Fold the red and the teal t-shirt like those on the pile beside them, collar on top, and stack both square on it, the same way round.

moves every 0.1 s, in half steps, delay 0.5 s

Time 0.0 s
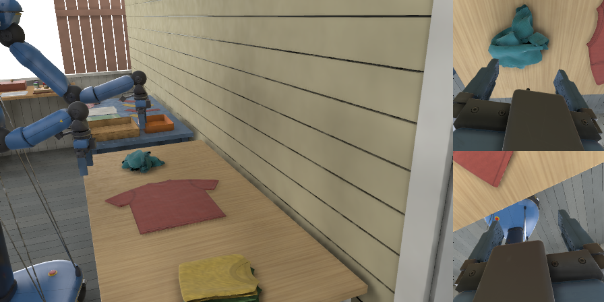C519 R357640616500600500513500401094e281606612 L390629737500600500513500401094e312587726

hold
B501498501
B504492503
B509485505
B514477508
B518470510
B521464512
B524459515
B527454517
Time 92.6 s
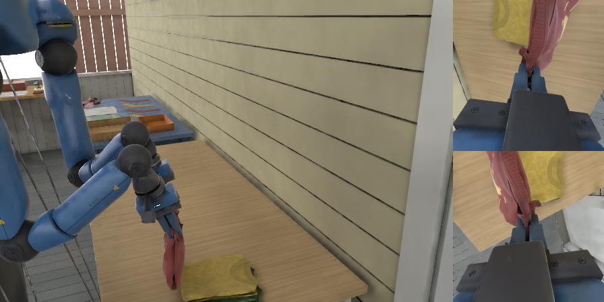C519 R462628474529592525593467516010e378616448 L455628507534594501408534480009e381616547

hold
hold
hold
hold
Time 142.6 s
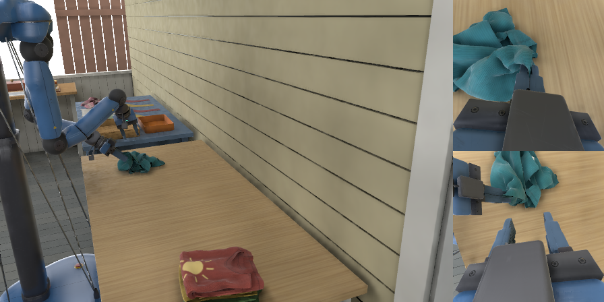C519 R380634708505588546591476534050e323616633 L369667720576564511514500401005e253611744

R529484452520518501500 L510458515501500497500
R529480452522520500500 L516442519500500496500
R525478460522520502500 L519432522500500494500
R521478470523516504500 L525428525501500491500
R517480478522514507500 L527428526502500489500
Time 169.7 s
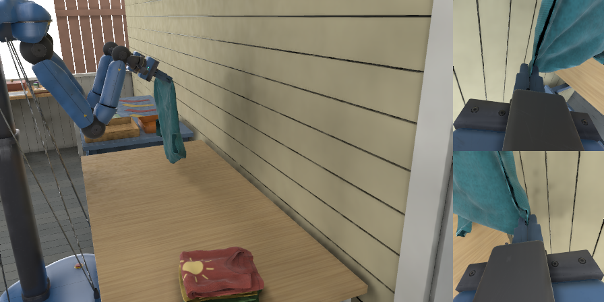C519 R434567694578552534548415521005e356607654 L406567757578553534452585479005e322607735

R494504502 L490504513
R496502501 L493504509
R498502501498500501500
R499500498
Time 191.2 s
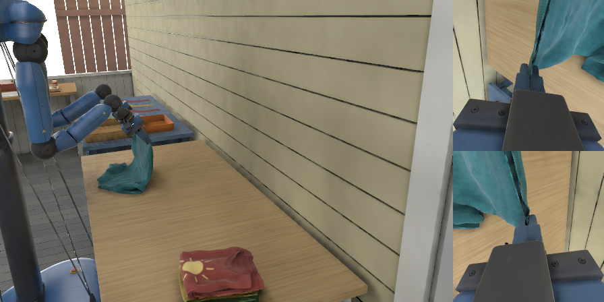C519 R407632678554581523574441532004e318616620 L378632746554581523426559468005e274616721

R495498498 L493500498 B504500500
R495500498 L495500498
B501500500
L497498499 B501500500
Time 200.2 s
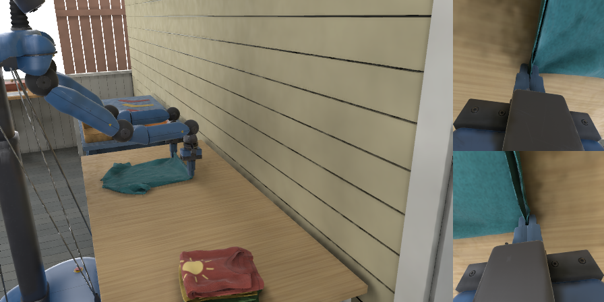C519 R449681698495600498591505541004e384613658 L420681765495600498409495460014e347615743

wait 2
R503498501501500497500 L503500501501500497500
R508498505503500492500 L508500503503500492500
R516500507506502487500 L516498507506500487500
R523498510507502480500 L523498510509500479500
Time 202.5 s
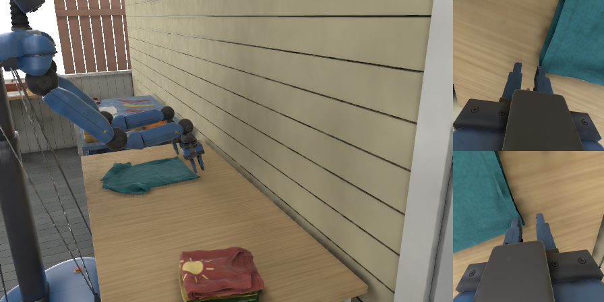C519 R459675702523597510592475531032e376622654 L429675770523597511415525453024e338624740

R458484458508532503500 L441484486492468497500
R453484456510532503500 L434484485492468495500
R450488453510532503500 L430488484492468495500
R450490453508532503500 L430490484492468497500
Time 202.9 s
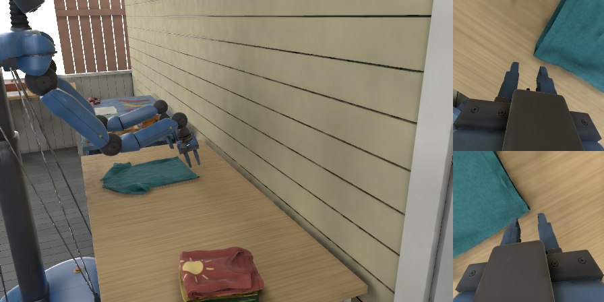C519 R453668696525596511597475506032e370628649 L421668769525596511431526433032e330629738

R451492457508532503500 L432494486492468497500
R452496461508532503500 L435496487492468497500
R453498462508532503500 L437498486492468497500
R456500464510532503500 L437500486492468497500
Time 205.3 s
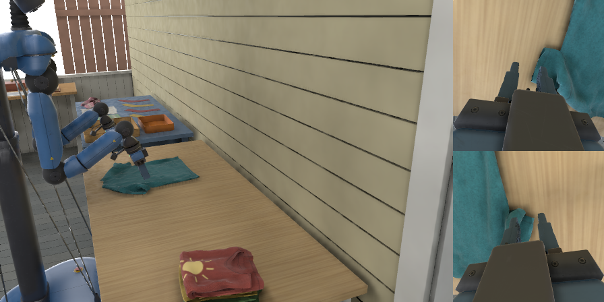C519 R405665658527596512541500409032e323644623 L352666753527596512541500409032e269643717

R488518496494468507500 L490518480497508508500
R490516495492468507500 L491516482497506508500
R490516497492468507500 L493516483497506508500
R491516499492468507500 L494516485497506508500
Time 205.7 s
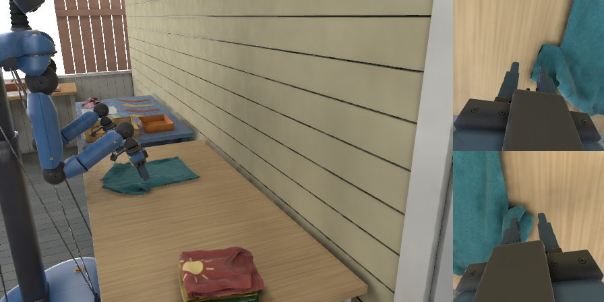C519 R403668658522597512553499415032e323644623 L351668751524597510538500408032e269643718

R491516499492468507500 L495516487497506508500
R494514500494470507500 L496514489497506508500
R496514500492470507500 L498514490497506510500
R494524500490472508500 L498524490497504510500
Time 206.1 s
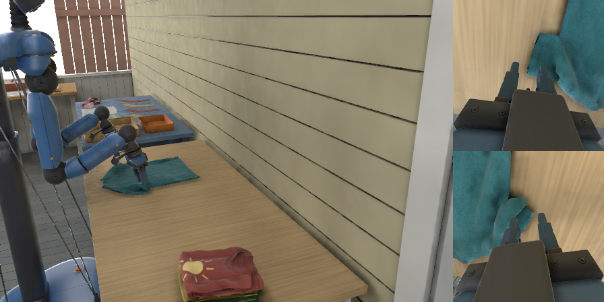C519 R401672657514598511572498431032e324644623 L349672746518598507534500406032e268642718

R494534500490478506500 L498534490496502512500
R496532500491484505500 L500532494496502512500
R498524501493488503500 L500524496497502510500
R500514500 L499514496498500505500
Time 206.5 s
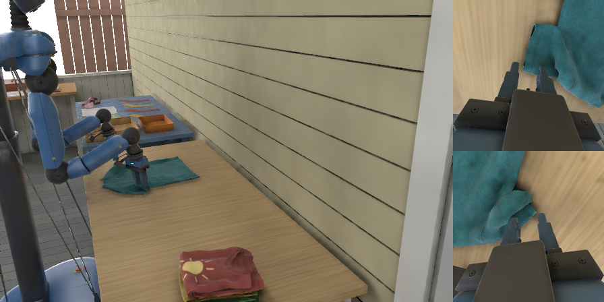C519 R399675657507599509585499448032e325644624 L348675744513599504530500405032e268643718

hold
R497500499500500500500
hold
hold
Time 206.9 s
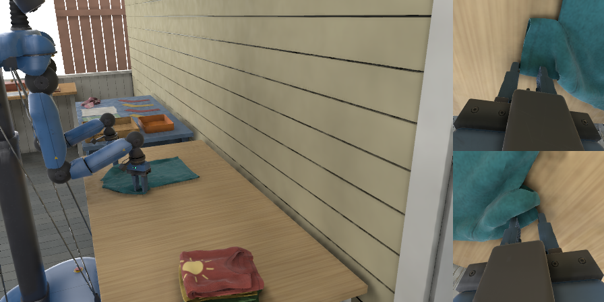C519 R398682657500600502593500464032e327644625 L348682742504600502527500404032e271643720

hold
R500502500 L500502500
R500504500 L500504500
R500504500 L500504500
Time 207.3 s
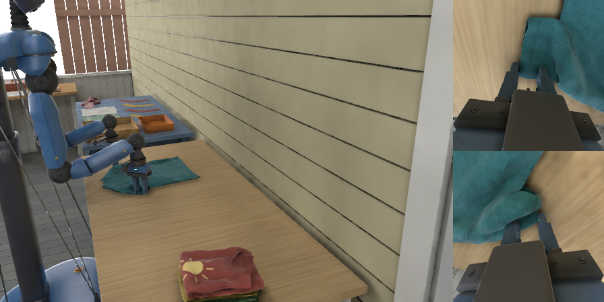C519 R398684656500600500594500467032e327644625 L348683741502600501527500404032e272643720

R500504500 L500504500
hold
hold
R500502500 L500502500
hold
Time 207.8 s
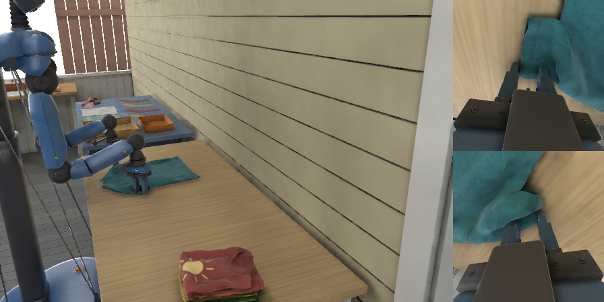C519 R398684656500600500594500467032e327644625 L348684742502600500527500404032e272643720

R500502500 L500502500
R500504500 L500504500
hold
R500504500
L500504500501500502500
hold
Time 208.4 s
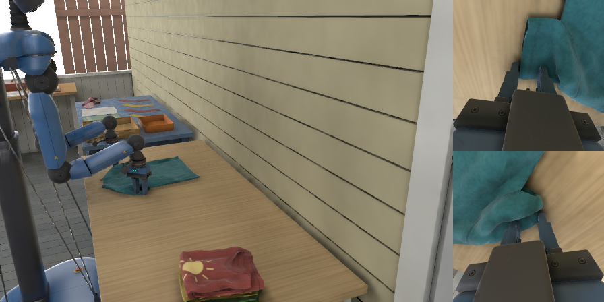C519 R398685657500600500594500467032e327644625 L348685741502600500527500404032e271643720

hold
R500504500500500500493 L500502500500500500493
R498504501 L501504497
R494504502 L502504495
R493504503 L502504493
R493506503499500503493 L502504493501500502493
R491506504 L502504493
R491504504500500500493 L503504492500500500493
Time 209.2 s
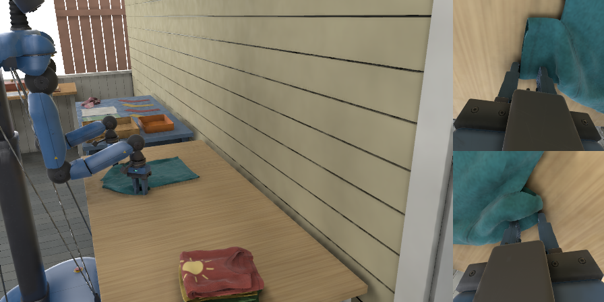C519 R398685657500600500594500467032e327644625 L348685741502600500527500404032e271643720

R490506502 L503504492
R492506501500500500496 L502504495500500500496
hold
R498504501499500503497 L500504500500500500497
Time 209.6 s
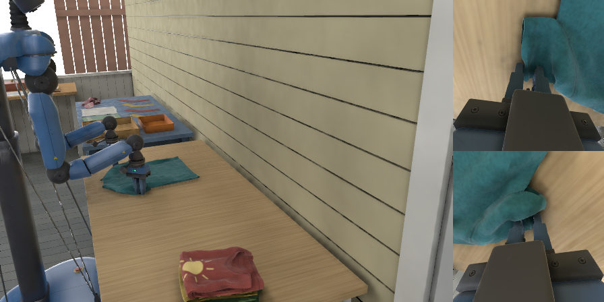C519 R397685657500600500594500467018e326644624 L348685740501600501527500404018e272643720

hold
L500506500
hold
L500504500501500502497
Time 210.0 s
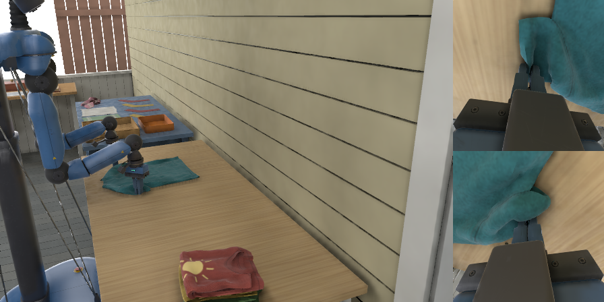C519 R395685658501600500594499467005e325644624 L348685739502600501527500404008e272643721

hold
hold
hold
R499498498502502499500 L500500500498502501500
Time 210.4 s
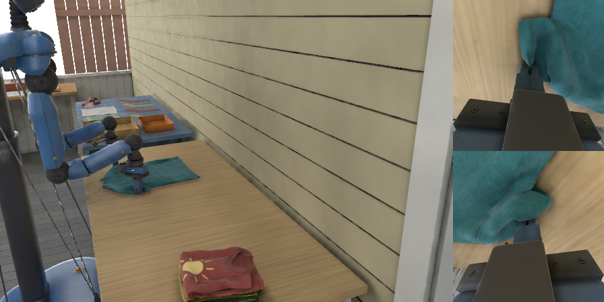C519 R395685658500600500594500467002e325644624 L348685739502600501527500404005e271643720

R499492498502506499500 L499492503499504498500
R500486496504512499500 L496486506499506498500
R501482491506520498500 L492484507499506498500
R500488489504524499500 L492490507501508497500
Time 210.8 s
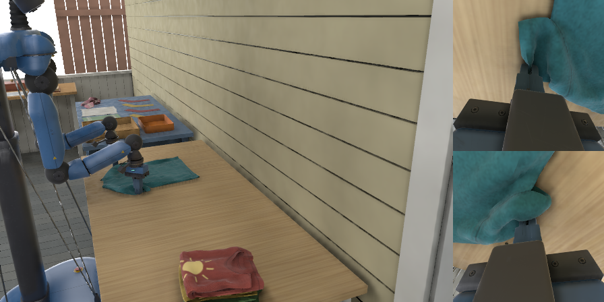C519 R395685658500600500594500467002e325644624 L348685739501600501527501404004e272643721

R501496491501526497500 L494496507501508497500
R501500491501526497500 L493500509499508498500
R500500489502526499500 L494502511499508498500
R499500487502528499500 L494502511499508498500
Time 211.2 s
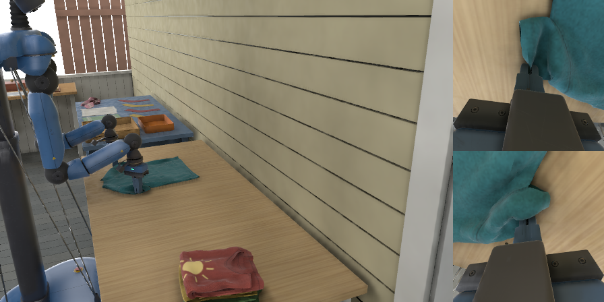C519 R395682657501600503591500458002e324644623 L348682740503600500524500403004e271643720

R499500486502528499500 L492500514501508497500
R498502484500526500500 L491500514502508499500
R497502482499526498500 L491500514502508499500
R499500481501526497500 L489500517499508498500
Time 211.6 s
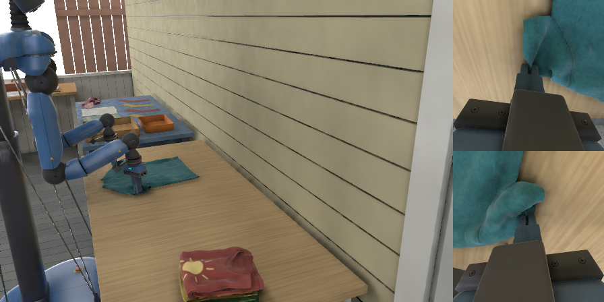C519 R395682654503600504581500441002e322644623 L346682742505600500518499402004e269643719

R499500481502526499500 L489502517499508498500
R499502486500520500500 L492502514502506499500
R498502490499514498500 L495500508502504499500
R500500494500508500500 L496500506
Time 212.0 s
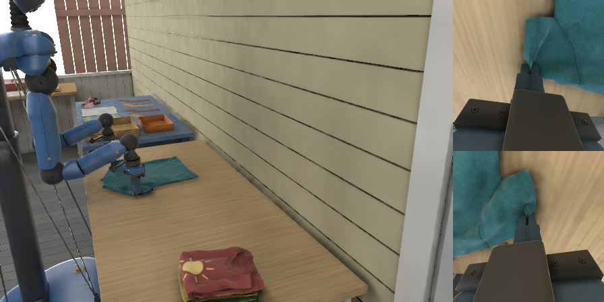C519 R395682651505600504566500425002e320644622 L344682745506600500511500401004e268643718

L499500503500502500500
L500500500
hold
hold
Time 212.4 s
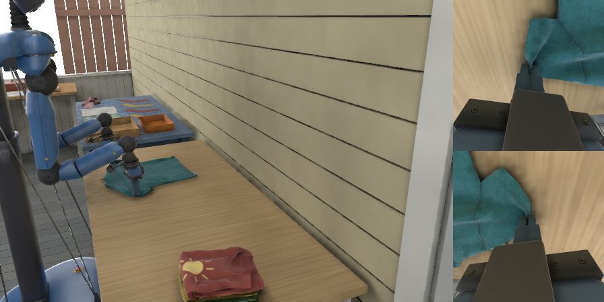C519 R395682648506600504554500416002e317644621 L343682748507600500507500400004e267642716

hold
hold
hold
R498500501 L499500498500498500500
R496500501499500498500 L500500496
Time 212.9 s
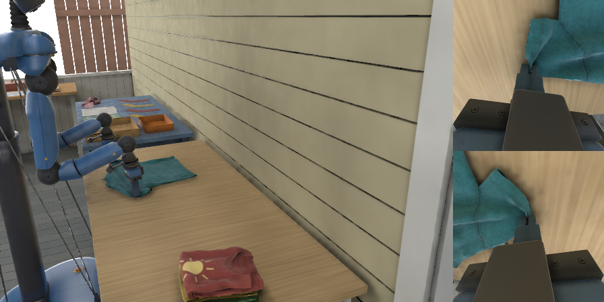C519 R395682647506600504553500415002e318644622 L342682748507600500506500400004e267642716

R495500504499498498500 L502500493500498500500
R495498504500496500500 L501498491500496500500
R495498504 L501498491500496500500
R495500504500498500500 L500500494
R499500503 L499500496500498500500
hold
L500500500
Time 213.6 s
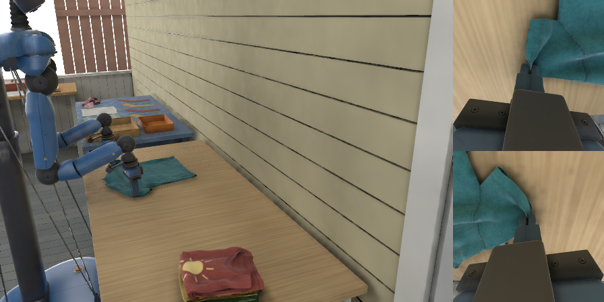C519 R394682648506600504554500416002e317644621 L343682747507600500509500400004e267642716

hold
R500500500500500500524
hold
hold
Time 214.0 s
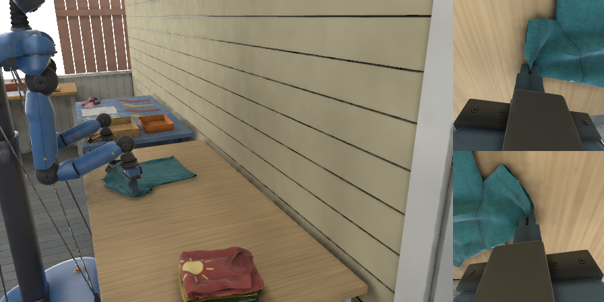C519 R393682649506600504556500417002e317644621 L342682746507600501511500401004e266642716

hold
hold
hold
hold
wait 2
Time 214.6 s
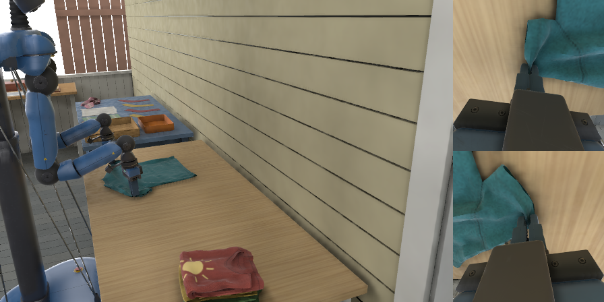C519 R393682649506600504556500417023e317644621 L343682746507600501511500401004e266642716

R504498494500498500500
R509496486500496500500
R515494479502494499500
R520494475501494497500
R523494472501494497500
R523494472501494497500
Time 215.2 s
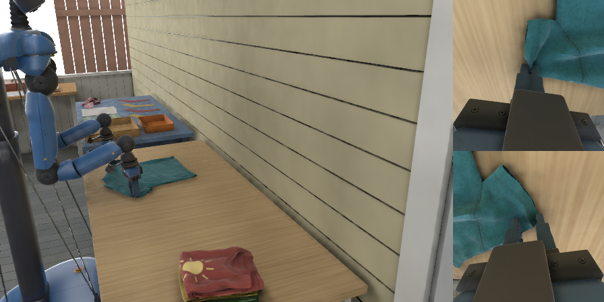C519 R394682648506600504556500417026e317644621 L343682746507600501511500401004e266642716

R519494478501496497500
R513496484
hold
hold
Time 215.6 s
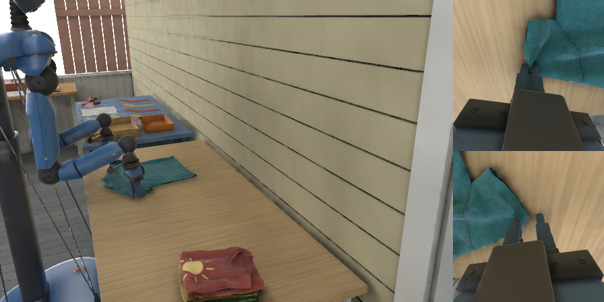C519 R398681643507600505560500420026e319644622 L343682746507600501511500401004e266642716

R500500500
hold
R500496500501500497506
R501482502500502496500
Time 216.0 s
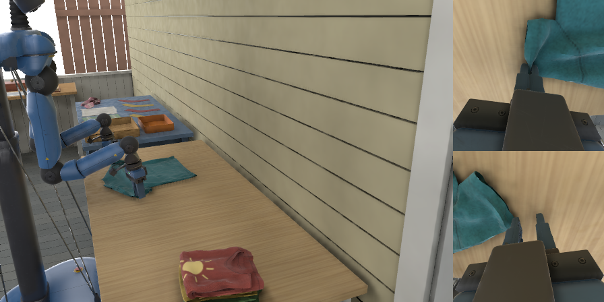C519 R401680639508599506561500421026e321644623 L343682746507600501511500401004e266642716

R503468507502504495500
R512460525502510493500
R519460544502514493500
R524470562501514497500
R526484572503514501500
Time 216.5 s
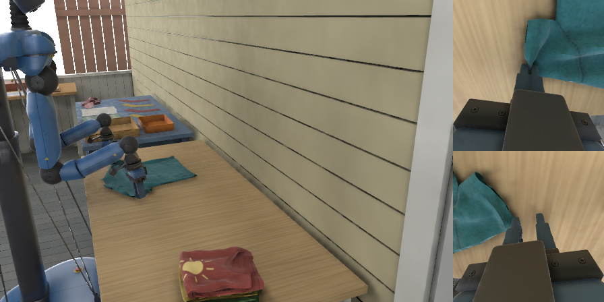C519 R401679639509599506561499421026e320644623 L343682746507600501511500401004e266642716

R525492574503512501500
R523494575501510502500
R523494575501508502500
R523494575503508501500
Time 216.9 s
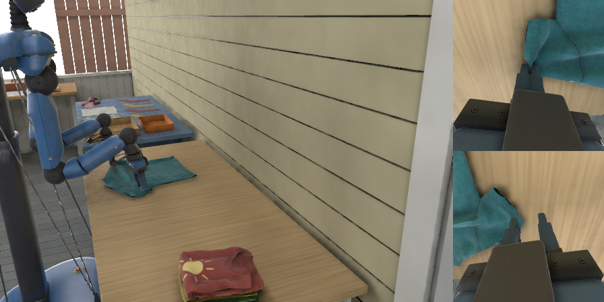C519 R404671646514599506554497416032e323644623 L342682746507600501511500401004e266642716

R522496573503508501500
R523496570503506501500
R518496557502504499500
R511498541502504499500
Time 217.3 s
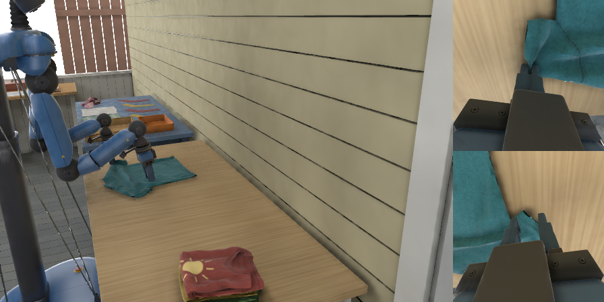C519 R410669665514599505546499411032e337643630 L343682746507600501511500401004e266642716

R505500519
R502498506
R500498500500500500500
hold
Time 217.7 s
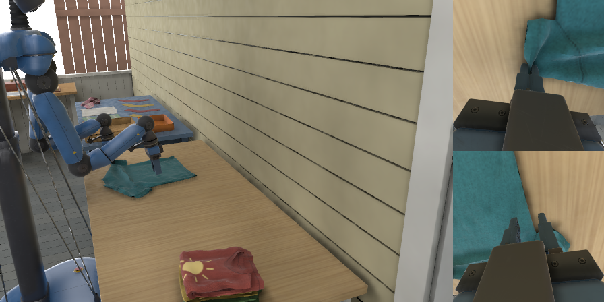C519 R415668680513599506541500409032e345641637 L343682746507600501511500401004e266642716

hold
L504500499500502500500 B500500502
L507500495 B500500505
L508498493500504500500 B500500508
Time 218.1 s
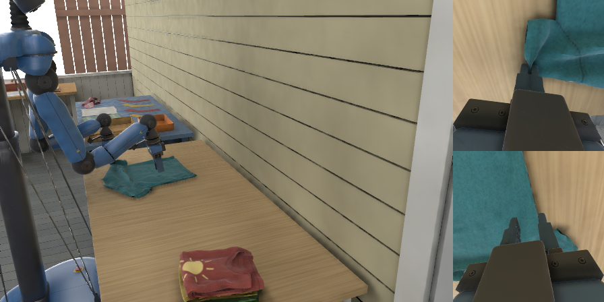C519 R416668683513599506540500408032e347640638 L343682746507600501511500401004e266642716

L512498491500506500500 B500500511
L515500490500506500500 B500500514
L518500486498506501500 B500500516
L520500486498508501500 B500500518
L521500483500508500500 B500500520
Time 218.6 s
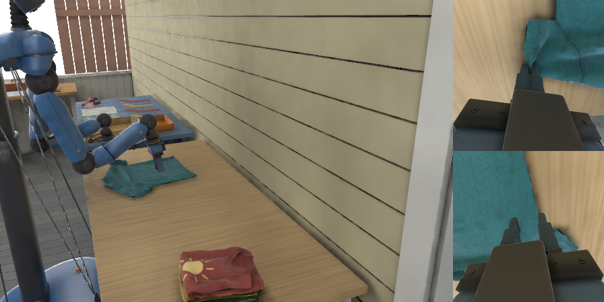C519 R416668684513599506541500409032e347640639 L343682745507600501511500401004e266642717

L521500483500508500500 B500500521
L523498482499510498500 B500500521
L523498482499510498500 B500500521
L523500482500508500500 B500500521
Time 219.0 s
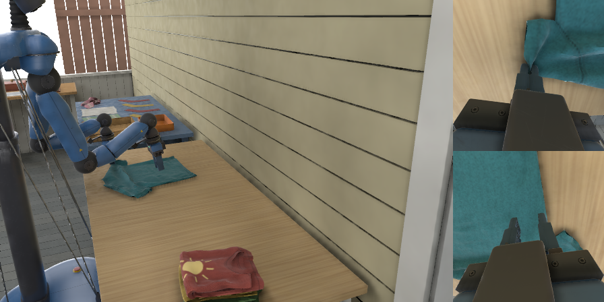C519 R415668690513599507545500411032e348640642 L343682745506600500510500401004e267643718

L521500483500508500500 B500500520
L520500486500508500500 B500500519
L518498486500508500500 B500500517
L515498488500506500500 B500500515
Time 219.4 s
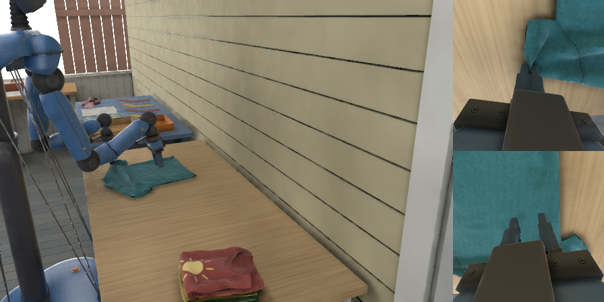C519 R413668698513599507550500414032e349640645 L343682745507600500510500401004e266643719

L512500491500504500500 B500500512
L510500494500504500500 B500500509
L507500495 B500500506
hold
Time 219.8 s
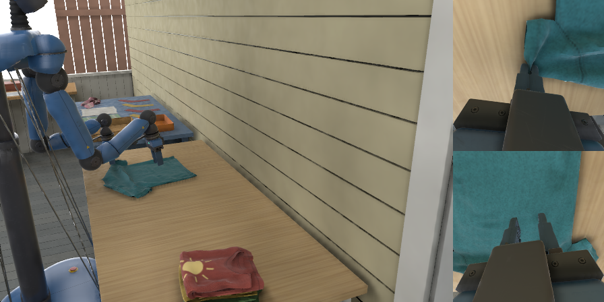C519 R410668706512599508556500417032e351640650 L343682746507600501510500401004e266644719

hold
hold
R503500518500502500500
R507500540500504500500
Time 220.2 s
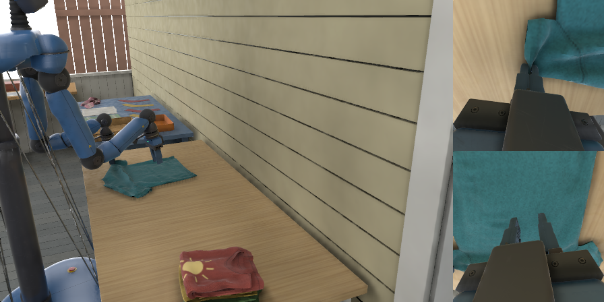C519 R409668710512599509559500419032e351640652 L343682746506600501510500401004e266644720

R512500564500506500500
R514500580500508500500
R516500586498510501500
R516502586500510500500
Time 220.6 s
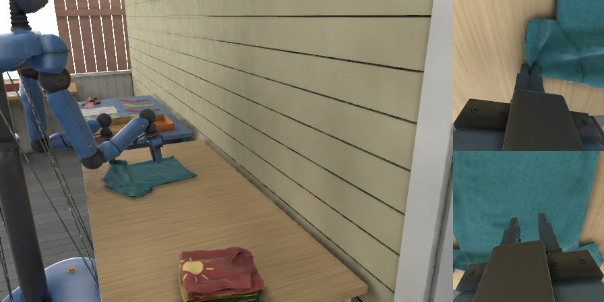C519 R409668712512599509559500419032e352640653 L342682746507600501511500401004e266644720

R514502585500510500500
R512504586500510500500
R512506586500508500500
R509510584
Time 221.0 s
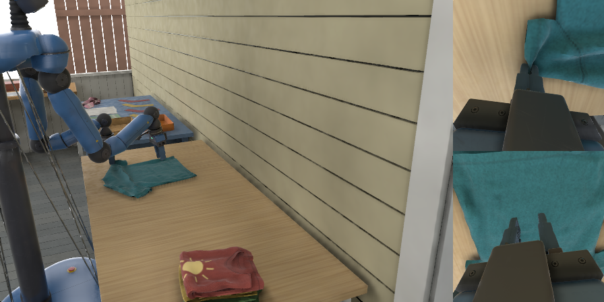C519 R412668726512599508555500416032e356636661 L343682746506600501511500401004e266644720

R509516584
R508522581501500502500
R508522564
R504518543
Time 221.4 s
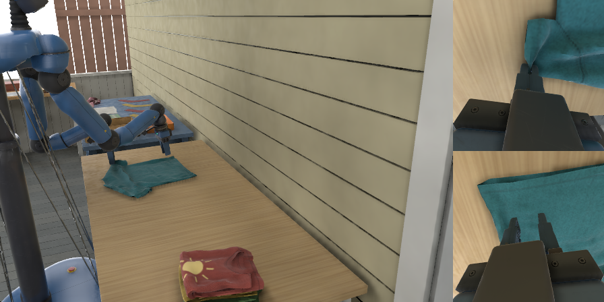C519 R415670748512599505547499412032e364625680 L342682746506600501511500401004e266644720

R500510522
hold
hold
hold
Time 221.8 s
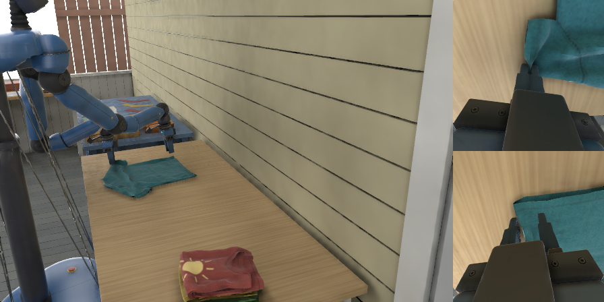C519 R417674765511599505547499412032e370610694 L342682746506600501511500401004e266644720

R503504497
R504510494499500503500
R505516490498500505500
R505518490498500505500
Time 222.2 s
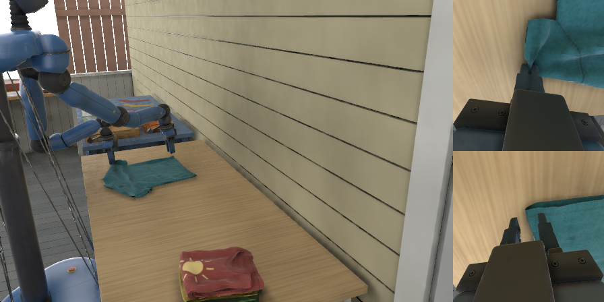C519 R417676768511599505547499412032e370607697 L342682746506600501511500401004e266644720

R503522490498500505500
R502522495498500505500
R501518497497500503500
R499514498497500503500
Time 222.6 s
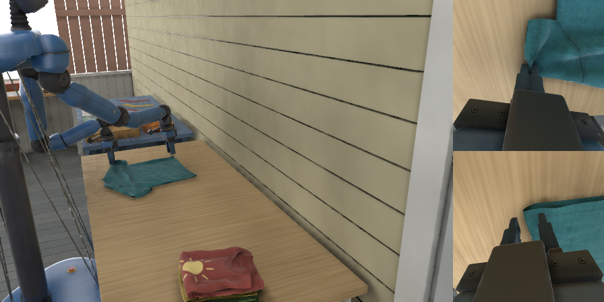C519 R418678767509599504547500412032e372606697 L342682746507600501511500401004e266644720

hold
hold
hold
R500500500
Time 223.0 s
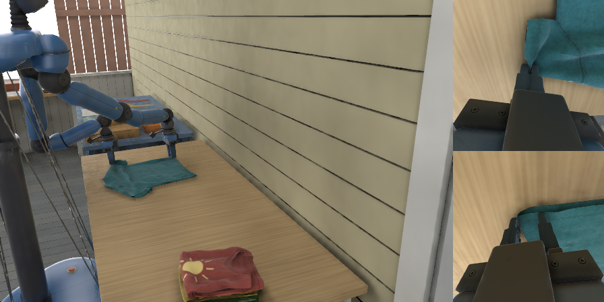C519 R418683765506600502547499412032e374600699 L343682746506600501511500401004e266644720

R500504500
R500504500
R500504500
R500506500
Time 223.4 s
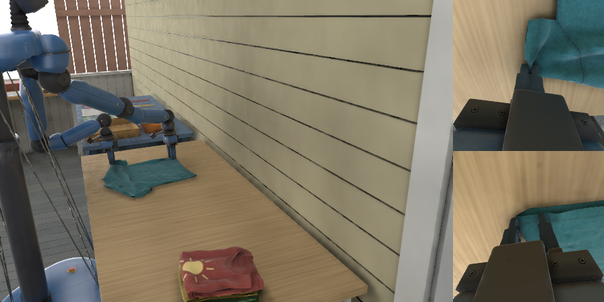C519 R418683765505600502547499412032e376597701 L342682746506600501511500401004e266644720

R499504498
hold
hold
hold
